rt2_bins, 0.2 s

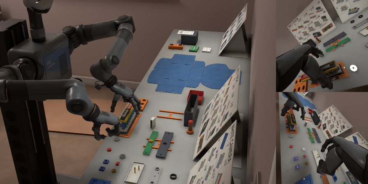R 516 -337 1012, 0 1 -100, 73 68 0, 14, tips 17 25 108, 26 68 109, 6 44 75, -13 40 67. L 470 -35 947, 0 -2 -100, -98 -22 0, 96, tips 17 11 122, 29 -105 124, 6 -102 125, -13 -40 66. Base. Camera 983 -1344 1789, -29 83 -47, 95 31 -3

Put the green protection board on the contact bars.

0 128 128 128 128 128 128 217 128 128 128 128 128 128 128 128 128 128 128 128 128 128 128 128 128 128 0 128 129 128 128 128 128 128 127 128 128 128 128 128 128 128
